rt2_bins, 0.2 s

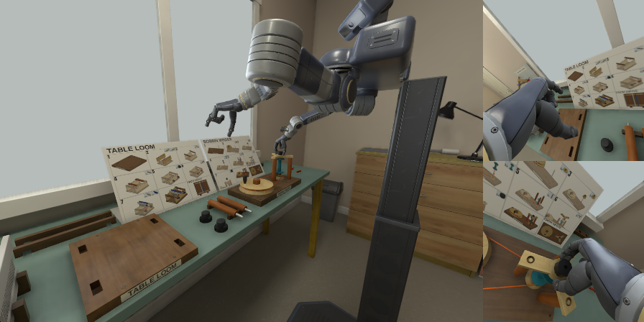R 534 -293 226, -1 -1 -100, 98 -22 -1, 45, tips 15 17 124, 24 77 125, 6 77 125, -10 41 66, -21 39 59. L 461 339 412, 39 13 -91, -76 -51 -40, 57, tips 15 2 124, 15 -96 125, 6 -44 74, -10 -40 66, -22 -39 60. Base. Camera -90 812 438, 65 -73 -21, -74 -67 0

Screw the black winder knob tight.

0 127 128 128 128 129 183 134 128 128 128 128 128 128 128 128 128 128 128 128 128 128 128 128 128 128 128 128 128 104 128 128 128 128 128 128 128 128 128 128 128 128 128 128 128 128 128 128
